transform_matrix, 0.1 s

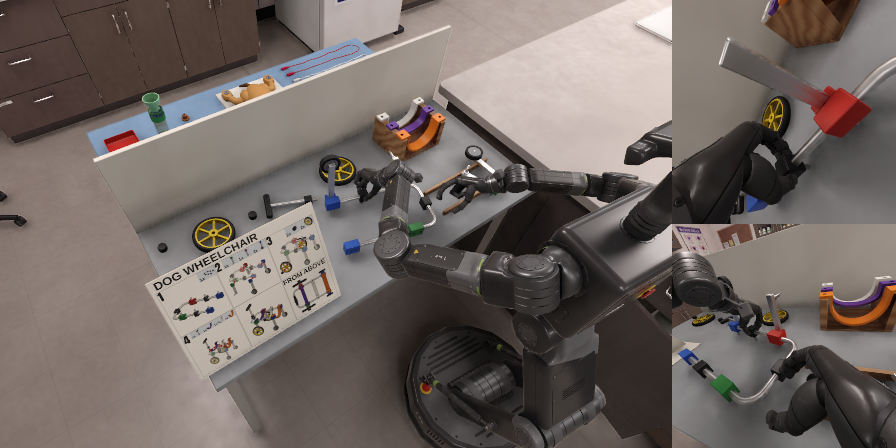R 449 11 83, -10 72 -68, 99 14 0, 57, tips 15 11 124, 24 82 126, 6 82 125, -10 40 66, -21 39 60. L 627 231 54, 5 37 -93, -99 14 0, 22, tips 16 -28 124, 24 -65 125, 8 -65 125, -10 -43 56, -22 -41 51. Base. Camera -160 791 1179, 51 -30 -81, -46 -89 3
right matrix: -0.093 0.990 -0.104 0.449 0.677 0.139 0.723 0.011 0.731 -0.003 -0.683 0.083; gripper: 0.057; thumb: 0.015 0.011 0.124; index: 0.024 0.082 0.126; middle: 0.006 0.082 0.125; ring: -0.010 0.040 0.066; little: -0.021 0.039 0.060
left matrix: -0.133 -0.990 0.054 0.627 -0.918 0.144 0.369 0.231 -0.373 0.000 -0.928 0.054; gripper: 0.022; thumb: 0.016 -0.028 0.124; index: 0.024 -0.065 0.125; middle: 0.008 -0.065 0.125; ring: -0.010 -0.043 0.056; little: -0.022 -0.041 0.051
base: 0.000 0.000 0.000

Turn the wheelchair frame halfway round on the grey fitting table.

right matrix: -0.093 0.990 -0.103 0.448 0.677 0.139 0.723 0.011 0.730 -0.003 -0.683 0.083; index: 0.024 0.083 0.126
left matrix: -0.061 -0.998 0.024 0.632 -0.926 0.065 0.372 0.237 -0.373 0.001 -0.928 0.055; gripper: 0.007; thumb: 0.020 -0.066 0.105; index: 0.021 -0.044 0.117; middle: 0.005 -0.045 0.115; little: -0.021 -0.041 0.052
